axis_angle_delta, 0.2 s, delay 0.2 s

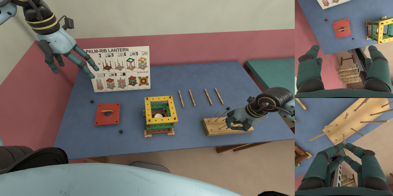R 396 -354 179, 1 -1 -100, -34 -94 0, 1, tips 18 -7 132, 19 11 131, -19 7 131, -19 -7 131. L 382 310 435, 0 0 -100, 0 -100 0, 112, tips 19 66 131, 19 -66 131, -19 -66 131, -19 66 131. Base. Camera 122 12 720, 54 10 -84, 17 -98 0

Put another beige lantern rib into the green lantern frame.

right position: 0.2 0.1 2.3; gripper: 0.0; thumb: 0.0 0.2 -0.1; index: 0.0 -0.5 -0.2; middle: 0.0 -0.1 -0.1; ring: 0.0 0.1 -0.1
left rotation: -0.97 -0.26 0.03 0.1
base: 0.0 0.0 0.0
